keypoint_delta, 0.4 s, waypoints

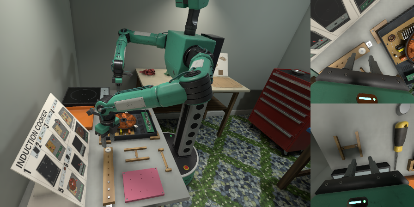R -218 585 1131, 0 100 0, 25 0 -97, 38. L -158 582 584, 0 100 -1, 51 1 86, 42. Base. Camera 661, 6 50 86, 99 -12 0

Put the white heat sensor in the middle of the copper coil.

R500500500 L500542498498499502498500502 B500500500
